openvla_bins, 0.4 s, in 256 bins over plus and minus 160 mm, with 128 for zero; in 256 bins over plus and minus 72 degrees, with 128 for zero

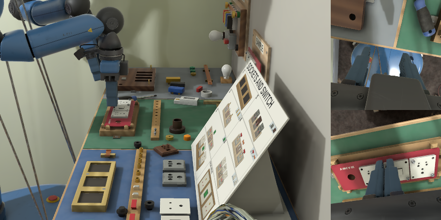R -148 -25 1417, -1 94 33, 1 -33 94, 6. L -209 -115 1613, 25 91 33, 0 34 -94, 54. Base. Camera 510, 1 -94 -34

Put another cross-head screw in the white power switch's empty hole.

128 136 131 128 128 128 0 128 128 128 128 128 128 146 128 128 128
